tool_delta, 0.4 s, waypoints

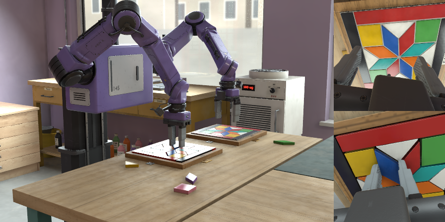R 35 411 1649, 0 100 0, 80 0 -61, 32. L 249 354 1862, 0 100 0, -60 0 80, 94. Base. Camera 445, 0 17 99, 100 1 0

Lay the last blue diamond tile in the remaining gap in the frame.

R499501495500500500515 L500500500 B500500500
